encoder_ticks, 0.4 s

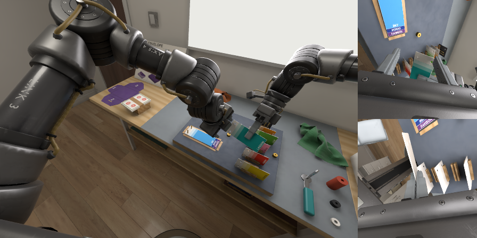R joints 112 31 -117 90 -67 51 -79, 493 -197 954, -41 37 -83, 65 -52 -55, 1. L joints 116 0 -109 109 -49 -16 68, 511 -100 966, 45 -41 -79, 60 -52 61, 71. Torso joints 650. Base. Camera 131 13 1351, 72 11 -69, 15 -99 0
3319,2401,719,3071,1288,2634,1150,1,3366,2043,806,3292,1492,1861,2824,71,650,0,0,2048

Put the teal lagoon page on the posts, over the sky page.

3260,2394,758,3004,1301,2739,1193,0,3340,2022,808,3299,1525,1761,2793,71,651,0,0,2048
